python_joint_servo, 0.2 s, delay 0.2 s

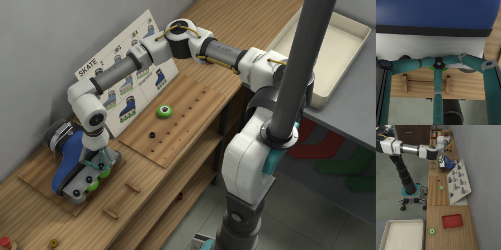R joints 81 11 -99 78 -97 78 7, 497 90 96, 0 0 -100, -47 -88 0, 16, tips 0 -13 199, 14 7 199, -12 6 199. Torso joints 444. Base. Camera -178 689 1487, 30 -52 -80, -84 -55 4
arm.servo_j([1.419, 0.193, -1.730, 1.368, -1.691, 1.357, 0.122])
arm.gripper.move(0.016)
arm.move_thumb(0.000, -0.013, 0.199)
arm.move_index(0.014, 0.007, 0.199)
arm.move_middle(-0.012, 0.006, 0.199)
torso.move(0.444)
base.move(0.000, 0.000, 0.000)

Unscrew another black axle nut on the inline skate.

arm.servo_j([1.438, 0.194, -1.755, 1.370, -1.667, 1.336, -0.977])
arm.gripper.move(0.001)
arm.move_thumb(0.000, -0.003, 0.196)
arm.move_index(0.002, -0.002, 0.195)
arm.move_middle(0.002, 0.003, 0.194)
